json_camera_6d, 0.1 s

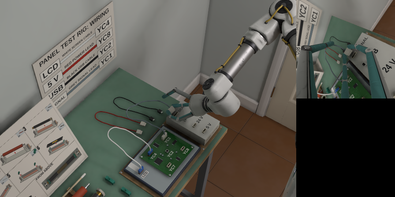R 90 36 1721, -60 7 80, 50 81 30, 45, tips 0 -51 199, 17 3 202, -17 5 202. Base. Camera 1437, 0 -63 -78
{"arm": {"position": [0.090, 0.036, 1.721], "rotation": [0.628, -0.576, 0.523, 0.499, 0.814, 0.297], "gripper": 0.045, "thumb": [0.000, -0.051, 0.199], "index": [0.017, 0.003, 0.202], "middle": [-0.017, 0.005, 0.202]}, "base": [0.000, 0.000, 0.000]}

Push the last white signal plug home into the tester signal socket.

{"arm": {"position": [0.091, 0.038, 1.723], "rotation": [0.608, -0.588, 0.534, 0.511, 0.804, 0.304], "gripper": 0.029, "thumb": [0.000, -0.052, 0.200], "index": [-0.003, 0.003, 0.196], "middle": [0.004, 0.001, 0.196]}, "base": [0.000, 0.000, 0.000]}
